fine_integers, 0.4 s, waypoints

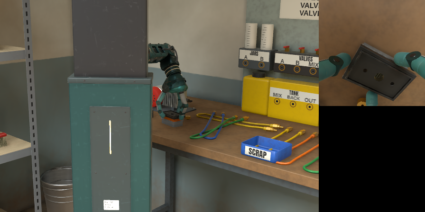R 313 -187 45, 0 0 -100, 79 61 0, 70, tips 0 -42 153, 38 22 153, -37 22 152. Base. Camera -1410 -169 505, 97 2 -24, 3 -100 1
31309,-18700,4475,13916,28162,38,6974,0,-4231,15254,3810,2200,15274,-3742,2160,15232,0,0,0

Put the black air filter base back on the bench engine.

31282,-18679,4488,13915,28167,40,4981,0,-3703,15166,3230,1896,15187,-3220,1890,15142,34,0,0
